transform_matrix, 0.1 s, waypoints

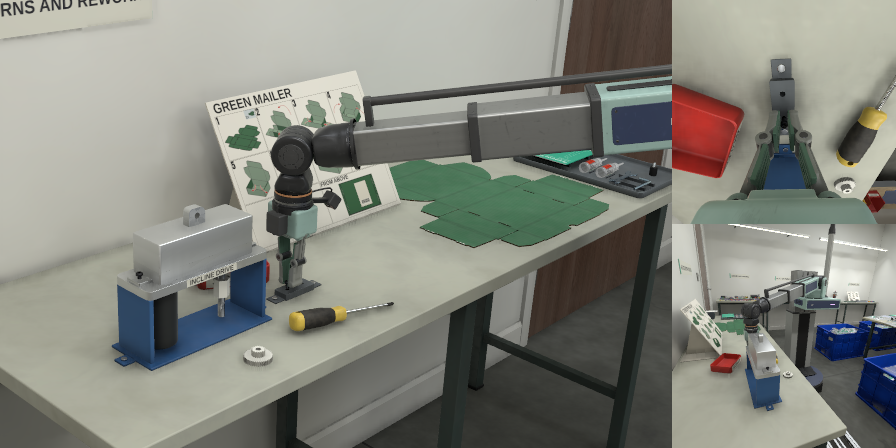R 508 -629 816, 0 0 -100, 0 100 0, 9. Camera 1678 520 1581, -69 -62 -38, -68 73 5
matrix: -1.000 0.002 -0.003 0.508 0.002 1.000 0.001 -0.629 0.003 0.001 -1.000 0.816; gripper: 0.009

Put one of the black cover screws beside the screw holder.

matrix: -1.000 0.003 -0.002 0.508 0.003 1.000 0.000 -0.629 0.002 0.000 -1.000 0.809; gripper: 0.000
